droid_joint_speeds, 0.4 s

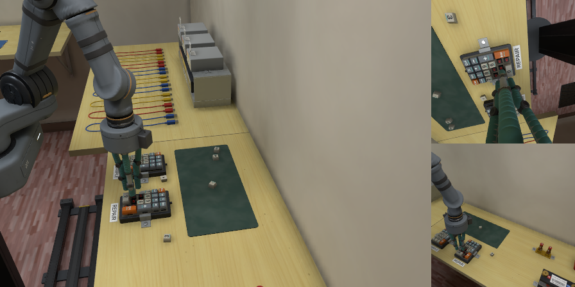R joints -44 75 23 135 -7 25 22, 396 -29 53, 0 0 -100, -86 -51 0, 21. Torso joints 775. Base. Camera 486 -831 687, 14 83 -54, 98 -17 -1

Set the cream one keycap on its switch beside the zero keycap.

[-0.01, 0.01, 0.06, 0.00, 0.02, -0.07, 0.02, 0.86, 0.000, 0.000, 0.000, 0.000]
